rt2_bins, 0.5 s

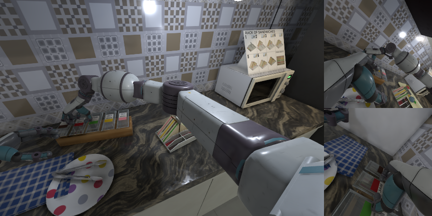R 895 18 103, 0 -1 -100, 38 92 -1, 26, tips 24 26 133, 25 90 135, 8 54 89. L 654 106 230, -19 -93 -30, -98 20 0, 82, tips 21 -7 153, 30 -109 155, 5 -109 155. Base. Head -34 35. Camera 175 -50 595, 68 -46 -57, -56 -83 0

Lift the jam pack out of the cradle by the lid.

0 129 128 170 130 133 130 233 128 130 128 129 126 128 129 128 127 128 128 128 128 128 128 78 128 128 128 128 128 128 128 128 128 128 128 128 128 128
